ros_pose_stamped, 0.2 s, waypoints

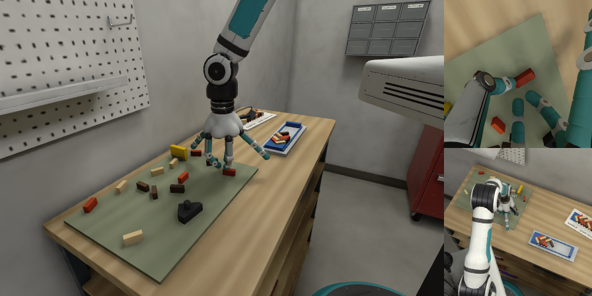R 311 473 873, 1 0 -100, -85 52 -1, 22, tips 0 -19 147, 112 -37 129, 12 15 147, -11 15 146, -113 -37 129. Base. Camera -266 585 1207, 88 -16 -45, -20 -98 -3
pose: {position: {x: 0.3108, y: 0.4729, z: 0.8726}, orientation: {x: -0.490, y: 0.872, z: -0.002, w: 0.002}}
gripper: {position: 0.0221}
thumb: {thumb_x: 0.0000, thumb_y: -0.0190, thumb_z: 0.1467}
index: {index_x: 0.1125, index_y: -0.0366, index_z: 0.1294}
middle: {middle_x: 0.0115, middle_y: 0.0153, middle_z: 0.1467}
ring: {ring_x: -0.0111, ring_y: 0.0154, ring_z: 0.1463}
little: {little_x: -0.1127, little_y: -0.0367, little_z: 0.1289}
base: {forward: 0.0000, left: 0.0000, turn_left: 0.000}

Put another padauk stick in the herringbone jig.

pose: {position: {x: 0.3119, y: 0.4725, z: 0.8730}, orientation: {x: -0.491, y: 0.871, z: 0.001, w: 0.003}}
thumb: {thumb_x: 0.0000, thumb_y: -0.0188, thumb_z: 0.1466}
index: {index_x: 0.1129, index_y: -0.0367, index_z: 0.1297}
middle: {middle_x: 0.0115, middle_y: 0.0151, middle_z: 0.1466}
ring: {ring_x: -0.0109, ring_y: 0.0154, ring_z: 0.1463}
little: {little_x: -0.1126, little_y: -0.0367, little_z: 0.1290}
base: {forward: -0.0001, left: 0.0002, turn_left: 0.000}
